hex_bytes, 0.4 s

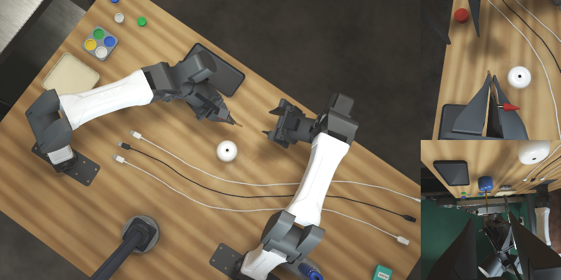R 159 1122 184, -78 54 32, -33 7 -94, 50. L 59 1105 187, 63 72 -28, -64 28 -72, 5. Camera 1281, 1 99 12, 100 -1 0

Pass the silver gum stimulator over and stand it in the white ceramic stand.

91E7A95659C28338B156B8A4A3E96047E44B810FFF
